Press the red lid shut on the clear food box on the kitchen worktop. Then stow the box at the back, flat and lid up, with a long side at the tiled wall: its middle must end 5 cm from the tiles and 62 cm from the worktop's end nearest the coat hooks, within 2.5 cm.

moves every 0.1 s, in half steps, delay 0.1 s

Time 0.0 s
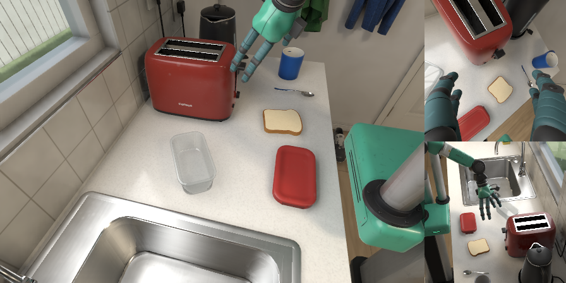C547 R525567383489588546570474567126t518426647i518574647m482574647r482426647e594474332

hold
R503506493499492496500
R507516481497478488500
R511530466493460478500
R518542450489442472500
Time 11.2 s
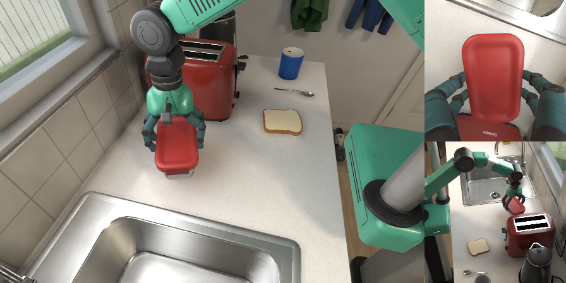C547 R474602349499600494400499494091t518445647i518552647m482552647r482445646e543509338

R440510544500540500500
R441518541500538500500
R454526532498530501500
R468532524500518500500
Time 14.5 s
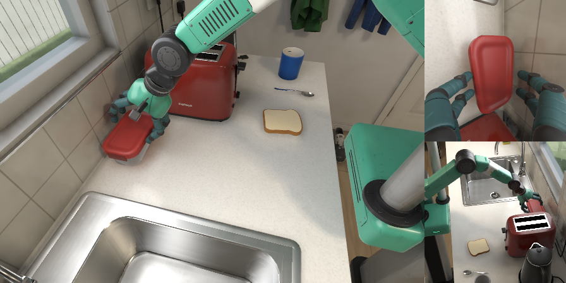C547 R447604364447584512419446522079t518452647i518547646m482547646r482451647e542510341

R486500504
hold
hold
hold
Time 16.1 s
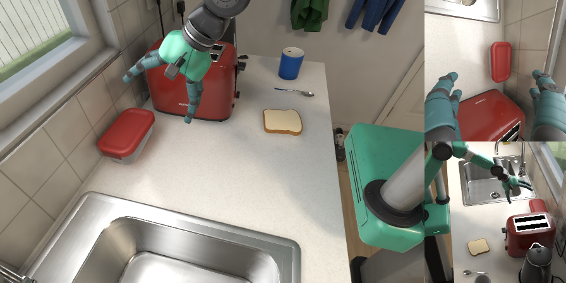C547 R470576357446584512419445522126t518426646i518574647m482574647r482426647e567486335

hold
hold
hold
hold
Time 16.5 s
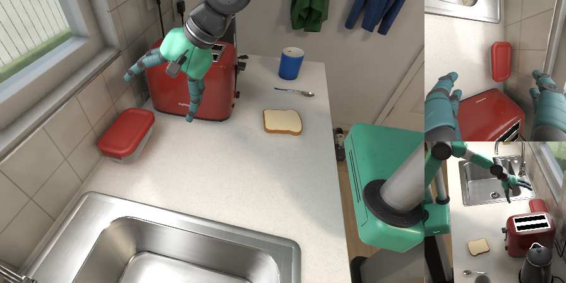C547 R471575357447584512419445522126t518426646i518574647m482574647r482426647e568485334

hold
hold
hold
hold
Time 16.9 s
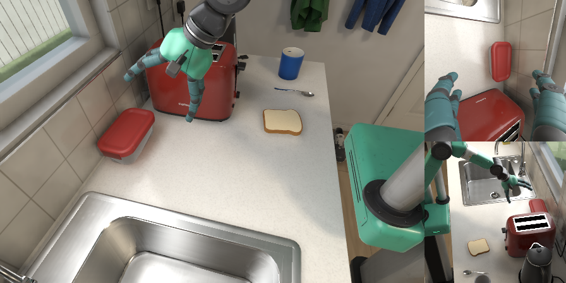C547 R471575357447584512419445522126t518426646i518574647m482574647r482426647e568485334

hold
hold
hold
hold
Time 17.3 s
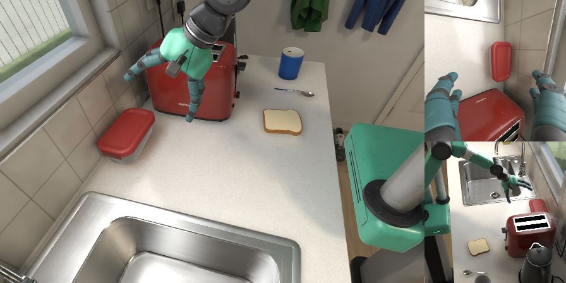C547 R471575357447584512419445522126t518426646i518574647m482574647r482426647e568485334

done
